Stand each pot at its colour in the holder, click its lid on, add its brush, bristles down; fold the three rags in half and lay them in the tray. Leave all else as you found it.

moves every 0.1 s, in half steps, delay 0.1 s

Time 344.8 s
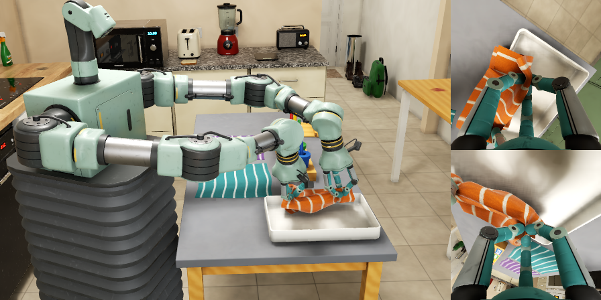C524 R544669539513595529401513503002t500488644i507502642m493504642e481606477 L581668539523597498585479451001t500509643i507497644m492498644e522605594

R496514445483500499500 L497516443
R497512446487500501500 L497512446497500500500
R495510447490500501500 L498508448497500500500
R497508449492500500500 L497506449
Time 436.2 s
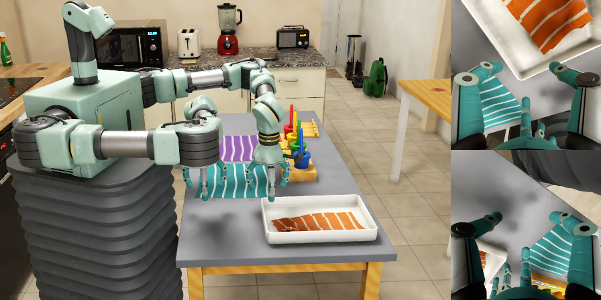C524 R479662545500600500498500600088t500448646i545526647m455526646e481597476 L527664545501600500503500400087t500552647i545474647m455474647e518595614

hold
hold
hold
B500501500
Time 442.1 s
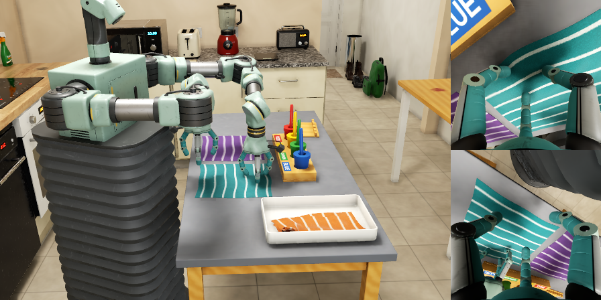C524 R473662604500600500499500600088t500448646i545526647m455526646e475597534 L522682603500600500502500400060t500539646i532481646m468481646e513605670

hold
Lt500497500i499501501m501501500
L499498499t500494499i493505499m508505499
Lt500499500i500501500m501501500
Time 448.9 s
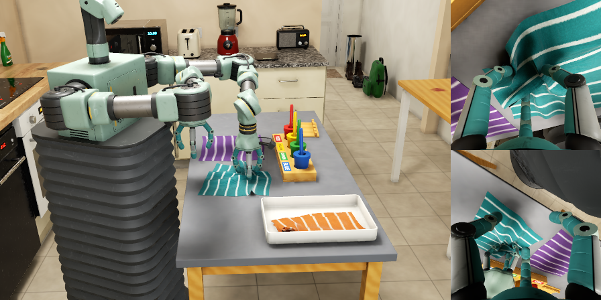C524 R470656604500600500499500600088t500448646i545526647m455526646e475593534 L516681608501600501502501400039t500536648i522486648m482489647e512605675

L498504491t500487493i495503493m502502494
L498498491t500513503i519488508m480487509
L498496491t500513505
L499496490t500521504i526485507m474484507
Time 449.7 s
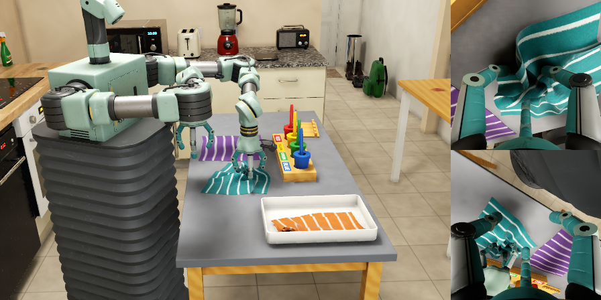C524 R470656604500600500499500600088t500448646i545526647m455526646e475593534 L517682605500600500502500400069t500544646i536479646m465479646e513606673

L500502492t500514498
L499502493t500496500i507496498m486493498
L499500493t500488502i497502501m502502501
L498498491t500490502i494504501m506504501
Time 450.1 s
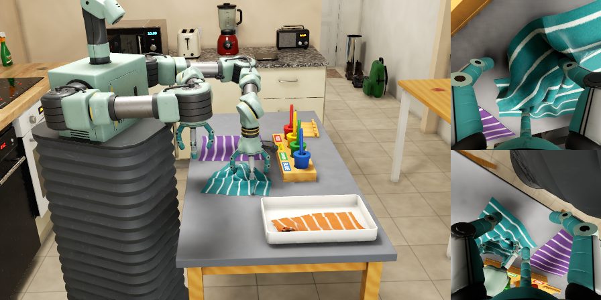C524 R470656604500600500499500600088t500448646i545526647m455526646e475593534 L517682603500600500501500400113t500562645i557467645m443466645e513606671

L499498490i488507501m512508501
L499500490t500495500
L500500492t500494500i490506500m510507501
L502500490t500494500i495503500m505504500
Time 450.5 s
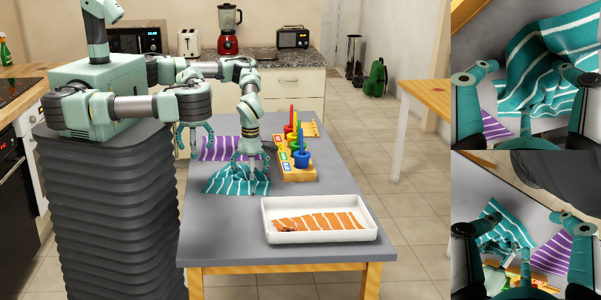C524 R470656604500600500499500600088t500448646i545526647m455526646e475593534 L517682602500600500502500400095t500555647i548472646m451471646e513606670

L502500490t500494500i495503500
L502500490t500493500i496503500m504504500
L502500490t500496500i496503500m509506500
L502500490t500496500i496503500m505504500
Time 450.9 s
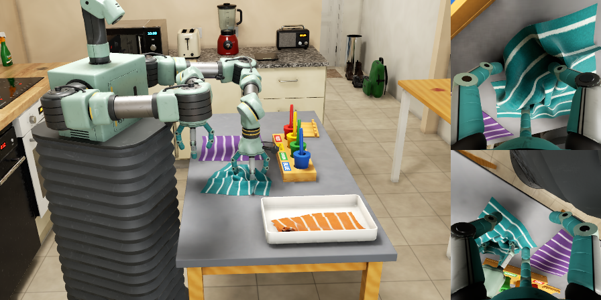C524 R470656604500600500499500600088t500448646i545526647m455526646e475593534 L518682601500600500501500400085t500548647i543475646m454473646e514606668

L502500490t500495500i496503500
Li496503500m504503500
hold
hold
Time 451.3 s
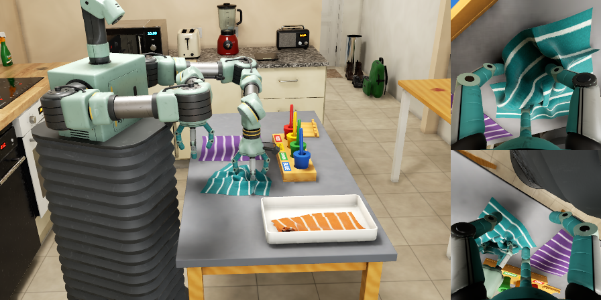C524 R470656604500600500499500600088t500448646i545526647m455526646e475593534 L518682600500600500501500400076t500544647i539477646m457474646e514606668

Lm504503500
hold
Lt500506500i505498500m499501500
L499494499t500511500i509495501m496499501
L499488499t500512500i510495501m495499501
L499480499i509495500
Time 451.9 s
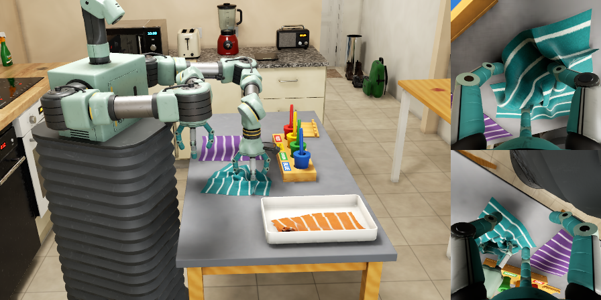C524 R470656604500600500499500600088t500448646i545526647m455526646e475593534 L518681600500600500501500400089t500553647i546474647m455474647e514606668

L499472499t500501500i502499499m498499500
L496464498t500498500i499501500m500500499
L496456498t500490500i488507500m512506499
L499452499t500477497i472516495m528516494
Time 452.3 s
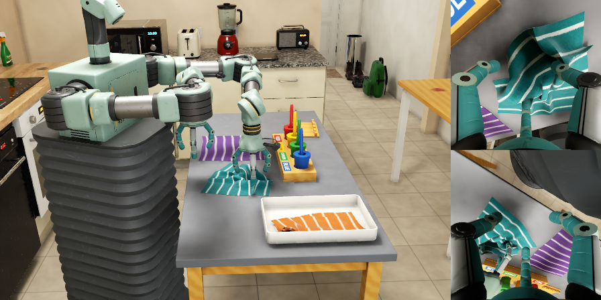C524 R470656604500600500499500600088t500448646i545526647m455526646e475593534 L518677600500600500501500400087t500552647i545474647m456475646e514603668

L504448499t500465491i459524485m542524484
L507448499t500464487i461522480m539522480
L511448498t500512503i515491504m483490505
L511456498i529483512
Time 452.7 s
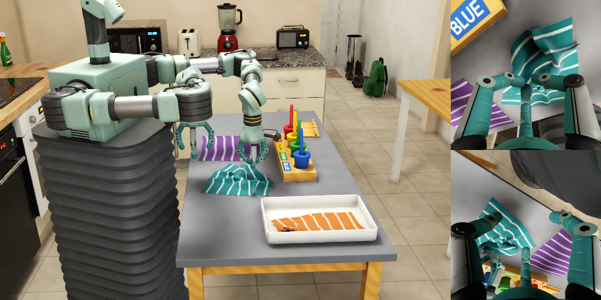C524 R470656604500600500499500600088t500448646i545526647m455526646e475593534 L520668600500600500501500400011t500519640i510495636m491495636e514597669

L507470499
hold
hold
hold
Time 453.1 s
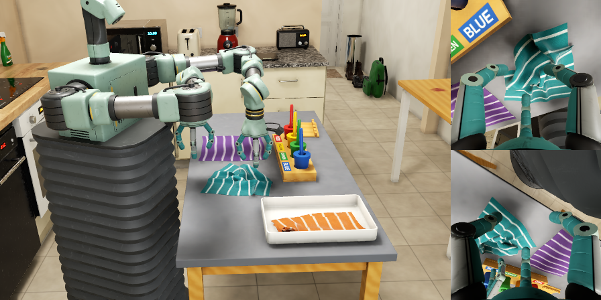C524 R470656604500600500499500600088t500448646i545526647m455526646e475593534 L521665599500600500501500400069t500543647i537479647m463479646e514595669

hold
L500498500502500496500t500503500i502499500m498498501
L504502502506500492500t500504500i504498500m496498500
L510504502508500485500t500504500
L514508504512500481500
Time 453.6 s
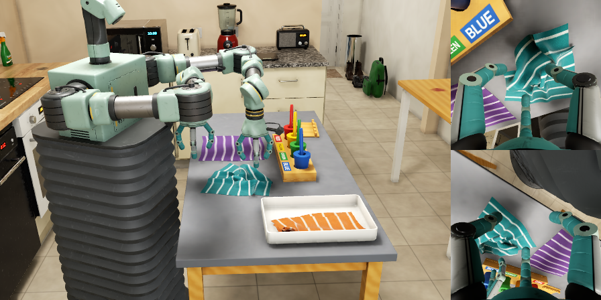C524 R470656604500600500499500600088t500448646i545526647m455526646e475593534 L522665600503600502502502400075t500546646i540477647m460477647e514595668

L518510505515500475500m499499500
L521512505517500474500
L521512505517500471500
L518514505516502472500
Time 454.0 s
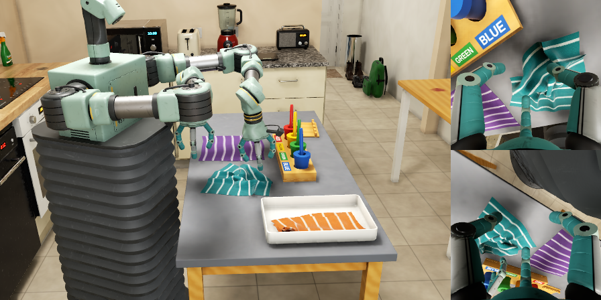C524 R470656604500600500499500600088t500448646i545526647m455526646e475593534 L526667601516598510502510400079t500548646i541477647m459476646e515593663

L515516505514500474500
L513518505512500478500
L508524503511500485500
L507532502
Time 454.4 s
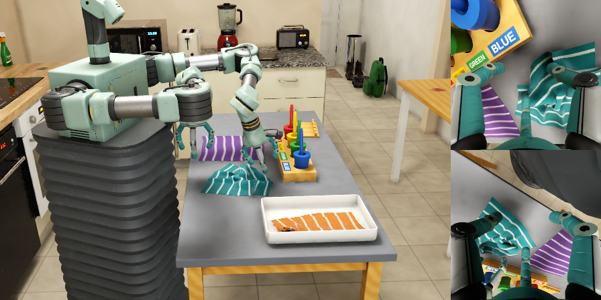C524 R470656604500600500499500600088t500448646i545526647m455526646e475593534 L529670602530594518504517402079t500548646i541477647m459476646e516592657

L503538500
L500540500
L497532500
L497524500
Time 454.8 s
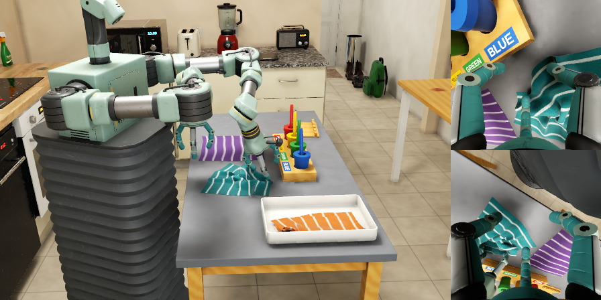C524 R470656604500600500499500600088t500448646i545526647m455526646e475593534 L530677603532593520504519402079t500548646i541477647m459476646e516597656

hold
hold
L497500500
hold
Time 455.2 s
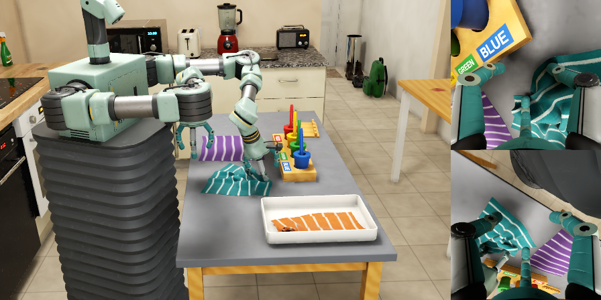C524 R470656604500600500499500600088t500448646i545526647m455526646e475593534 L530679603532593520504519402079t500547646i541477647m459476646e516598656

hold
L497500497t500494500i493504499m507505500
Lt500481497i477513494m523514495
L497500494t500469491i463521485m537522485
L497500494t500466487i462522479m538522479
L496498493t500511503i514492505m485492505
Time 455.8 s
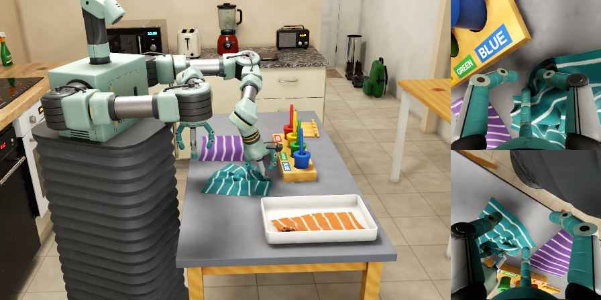C524 R470656604500600500499500600088t500448646i545526647m455526646e475593534 L530680602532593520504519402005t500517638i507496634m493496634e516598655

L495498494t500519508i523486512m476486512
L495498494t500520508i523485511m477486511
L496498496t500503502i507495503m493496503
L497498494t500514502i497502499m503502499
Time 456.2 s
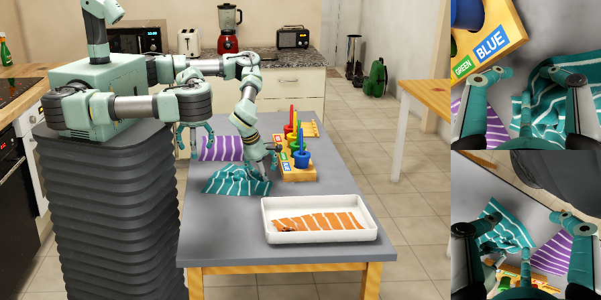C524 R470656604500600500499500600088t500448646i545526647m455526646e475593534 L530680601532593519504519402052t500533647i530483646m470483646e516598654

L497498494t500518501i479512492m520512492
L497496494t500487493i453528475m547527475
L496494496t500487495i464521484m536521484
L497492497500500500500t500494497i486508497m514508497
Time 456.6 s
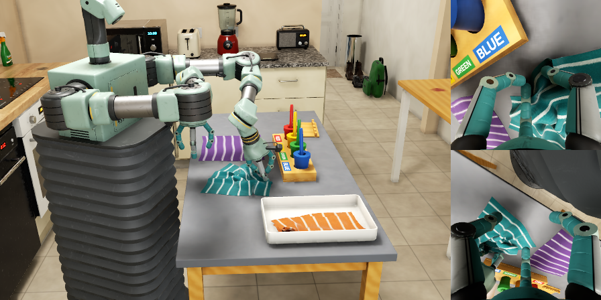C524 R470656604500600500499500600088t500448646i545526647m455526646e475593534 L530680601532593519504519402010t500527643i505504638m495504638e516598654

Lt500507503i526482508m474482508
Lt500507504
Li522483505m479483505
hold
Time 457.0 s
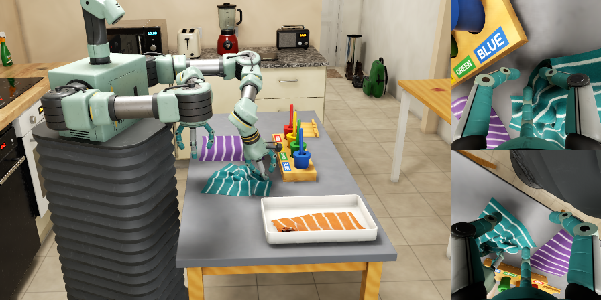C524 R470656604500600500499500600088t500448646i545526647m455526646e475593534 L530679601532593519504519402046t500534646i527487646m473487646e516598654

hold
hold
L499498499498500504500t500498500i499500500m501500500
L499498499495500507500
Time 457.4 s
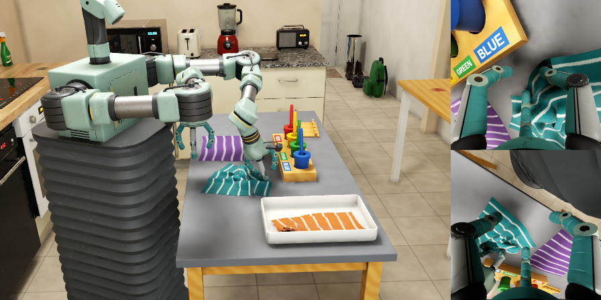C524 R470656604500600500499500600088t500448646i545526647m455526646e475593534 L530679600532593519504519402051t500534647i529483647m471483647e516598654

L500500500491500514500t500499500
L500502500486500521500
L500506500483500529500
L500506500481500533500
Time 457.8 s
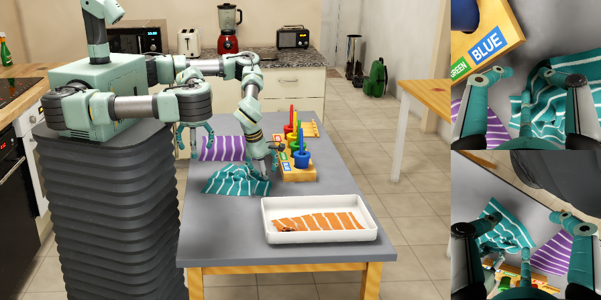C524 R470656604500600500499500600088t500448646i545526647m455526646e475593534 L530680600521597513503512401049t500532646i528484647m472484647e516600659

L500506500480500532500
L501504499482500527500
L501504499485500522500
L499502499489500515500m499501500
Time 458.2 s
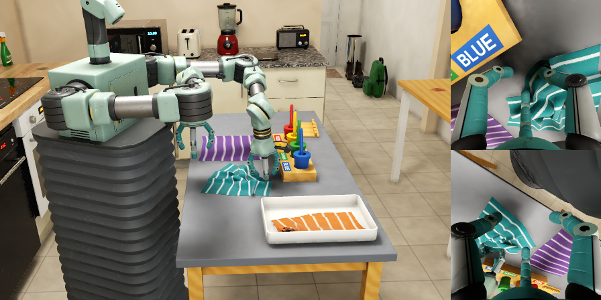C524 R470656604500600500499500600088t500448646i545526647m455526646e475593534 L530681600504600502501502400049t500532646i528484647m473483647e514604665

hold
L496500498498500504500
Lm498502500
hold
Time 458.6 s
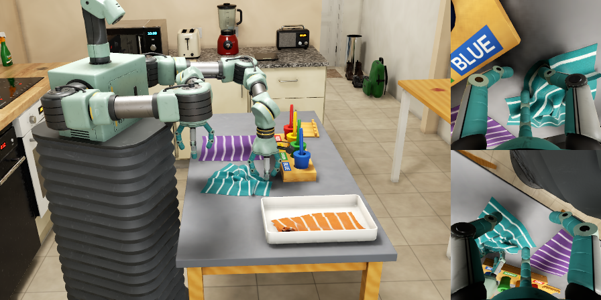C524 R470656604500600500499500600088t500448646i545526647m455526646e475593534 L530682600500600500501500400049t500532646i528484647m473483646e514605666

hold
Lt500495499i493504498m506505498
L494498497t500483494i478513490m521513491
L493498495t500472487i466520479m533520480
L495498494t500472486i468519478m532519478
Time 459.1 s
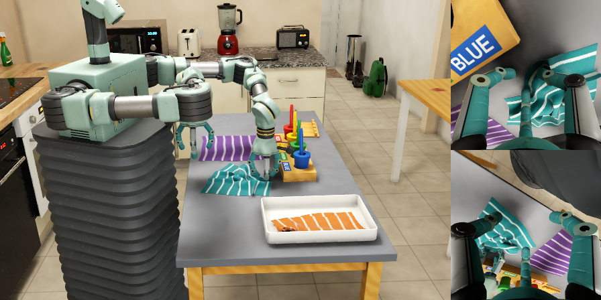C524 R470656604500600500499500600088t500448646i545526647m455526646e475593534 L530682600500600500501500400020t500521643i514492641m486492641e514605666

L495498494t500482491i480511487m520512487
Lt500512509i514490512m487490511
L493496495t500509506i507494508m494494508
L493496495t500505506i511492508m490492508
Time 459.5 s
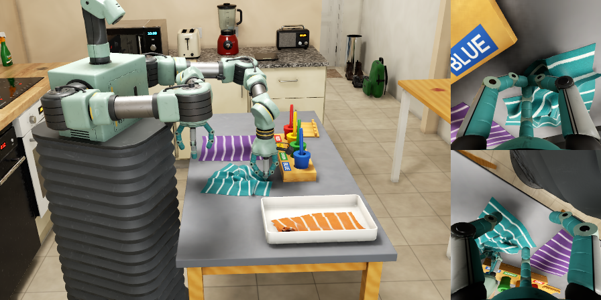C524 R470656604500600500499500600088t500448646i545526647m455526646e475593534 L529682599500600500501500400006t500514643i509496641m491496641e514605665

L493496495t500501502
L493498495t500531505i492504496m508505496
L493500495t500506496i462522482m537522482
L492502494t500496493i458524476m540523476
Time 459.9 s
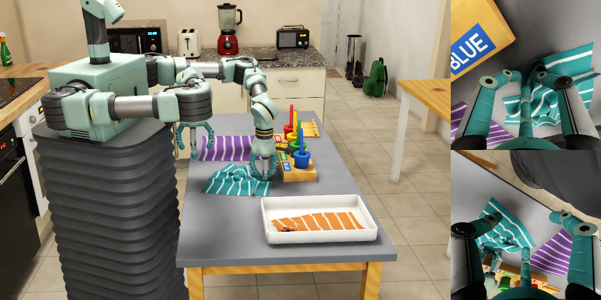C524 R470656604500600500499500600088t500448646i545526647m455526646e475593534 L529681599500600500501500400015t500525647i510494644m491495644e514605665

L493504493t500481488i462521470m538520470
L495500494i461513465m539513465
L493500493t500490494i461511463m539511464
Lt500506506i501488502m499487502
